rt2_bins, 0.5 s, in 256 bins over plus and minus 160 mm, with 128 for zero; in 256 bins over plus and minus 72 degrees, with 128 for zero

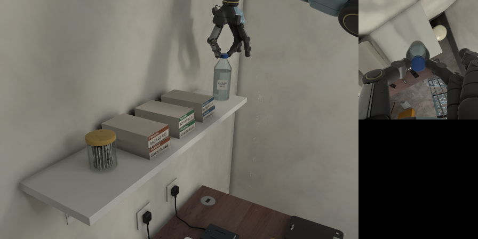R 896 173 763, 14 -6 -99, -30 -95 1, 28, tips 0 -27 175, 30 93 177, 0 25 177, -30 93 177. Camera 141 1137 982, 67 -64 -39, -69 -72 0

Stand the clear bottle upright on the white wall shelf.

0 128 128 118 128 128 128 231 128 120 131 128 128 128 128 141 134 128 129 128
